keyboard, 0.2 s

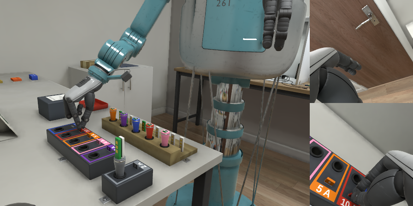R -201 251 614, -2 100 -3, -82 -4 -57, 0, tips 14 42 124, 17 50 125, 6 43 68. L 209 2 437, 0 100 0, 39 0 92, 96, tips 15 12 123, 21 -106 124, 4 -106 125. Base. Camera 313, 1 28 96, 100 -4 0

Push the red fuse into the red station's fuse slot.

-
